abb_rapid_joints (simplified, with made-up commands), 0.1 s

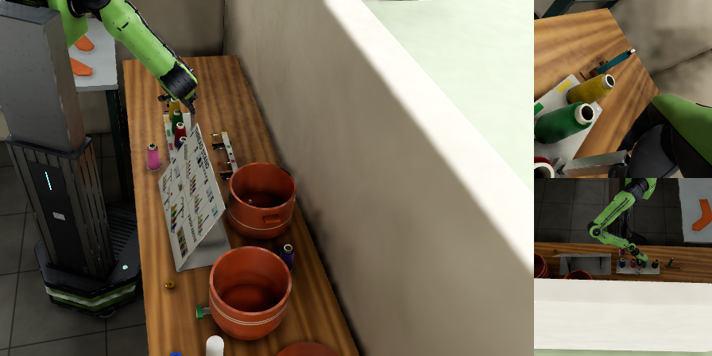R joints -49 58 119 -30 22, 287 -370 160, 15 -36 -92, 89 46 -3, 4, tips 16 33 124, 16 60 126, 6 45 63, -10 43 55. Torso joints 864. Camera -1209 -952 1316, 72 12 -69, 25 -96 9
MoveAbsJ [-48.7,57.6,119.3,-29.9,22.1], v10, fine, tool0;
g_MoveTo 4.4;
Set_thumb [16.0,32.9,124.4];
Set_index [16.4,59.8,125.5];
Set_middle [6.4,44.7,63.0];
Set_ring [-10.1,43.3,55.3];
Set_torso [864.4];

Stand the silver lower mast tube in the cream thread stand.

MoveAbsJ [-48.7,57.2,119.0,-29.6,21.5], v20, fine, tool0;
g_MoveTo 0.0;
Set_thumb [17.4,45.0,121.0];
Set_index [18.0,47.6,121.4];
Set_middle [6.3,44.8,63.0];
Set_ring [-10.1,43.3,55.2];
